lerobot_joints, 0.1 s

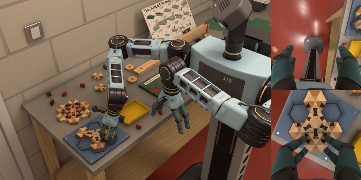R joints 83 69 -94 119 -110 87 22, 436 -315 55, 12 -21 -97, -87 -50 0, 41, tips 19 -29 131, 19 29 131, -19 29 131, -19 -29 131. L joints 105 9 -80 100 -73 99 4, 345 -51 245, 0 0 -100, 0 -100 0, 112, tips 19 66 131, 19 -66 131, -19 -66 131, -19 66 131. Torso joints 684. Base. Camera 974 441 1001, -54 -58 -61, -71 70 -3
{"right_j1.pos": 83.4, "right_j2.pos": 69.0, "right_j3.pos": -94.3, "right_j4.pos": 118.8, "right_j5.pos": -110.3, "right_j6.pos": 86.9, "right_j7.pos": 21.9, "right_grip.pos": 37, "right_thumb_x.pos": 18.8, "right_thumb_y.pos": -28.8, "right_thumb_z.pos": 130.5, "right_index_x.pos": 18.6, "right_index_y.pos": 28.9, "right_index_z.pos": 130.7, "right_middle_x.pos": -18.6, "right_middle_y.pos": 28.6, "right_middle_z.pos": 131.0, "right_ring_x.pos": -18.6, "right_ring_y.pos": -28.6, "right_ring_z.pos": 131.0, "left_j1.pos": 105.2, "left_j2.pos": 8.8, "left_j3.pos": -80.1, "left_j4.pos": 99.8, "left_j5.pos": -72.9, "left_j6.pos": 99.2, "left_j7.pos": 3.7, "left_grip.pos": 100, "left_thumb_x.pos": 18.6, "left_thumb_y.pos": 66.1, "left_thumb_z.pos": 131.0, "left_index_x.pos": 18.6, "left_index_y.pos": -66.1, "left_index_z.pos": 131.0, "left_middle_x.pos": -18.6, "left_middle_y.pos": -66.1, "left_middle_z.pos": 131.0, "left_ring_x.pos": -18.6, "left_ring_y.pos": 66.2, "left_ring_z.pos": 131.0, "t1.pos": 684.5, "forward.pos": 0.0, "left.pos": 0.0, "turn_left.pos": 0.0}

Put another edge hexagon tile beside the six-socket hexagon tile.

{"right_j1.pos": 83.3, "right_j2.pos": 68.4, "right_j3.pos": -94.6, "right_j4.pos": 119.4, "right_j5.pos": -111.2, "right_j6.pos": 87.5, "right_j7.pos": 23.1, "right_grip.pos": 24, "right_thumb_x.pos": 18.1, "right_thumb_y.pos": -23.8, "right_thumb_z.pos": 129.6, "right_index_x.pos": 18.6, "right_index_y.pos": 20.2, "right_index_z.pos": 128.8, "right_middle_x.pos": -18.6, "right_middle_y.pos": 22.7, "right_middle_z.pos": 129.9, "right_ring_x.pos": -18.6, "right_ring_y.pos": -21.6, "right_ring_z.pos": 129.7, "left_j1.pos": 105.2, "left_j2.pos": 8.8, "left_j3.pos": -80.1, "left_j4.pos": 99.8, "left_j5.pos": -72.9, "left_j6.pos": 99.2, "left_j7.pos": 3.7, "left_grip.pos": 100, "left_thumb_x.pos": 18.6, "left_thumb_y.pos": 66.1, "left_thumb_z.pos": 131.0, "left_index_x.pos": 18.6, "left_index_y.pos": -66.1, "left_index_z.pos": 131.0, "left_middle_x.pos": -18.6, "left_middle_y.pos": -66.1, "left_middle_z.pos": 131.0, "left_ring_x.pos": -18.6, "left_ring_y.pos": 66.2, "left_ring_z.pos": 131.0, "t1.pos": 684.5, "forward.pos": 0.0, "left.pos": 0.0, "turn_left.pos": 0.0}
